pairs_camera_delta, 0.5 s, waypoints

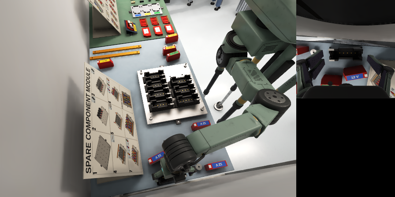R 93 286 597, 6 61 79, -97 23 -11, 115. Base. Camera 1596, -2 -49 -87

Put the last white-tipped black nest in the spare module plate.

position x=+1 y=+23 z=+42 rotation rx=-0.3 ry=-0.4 rz=+0.3 | base forward=+0 left=+0 turn_left=+0.0
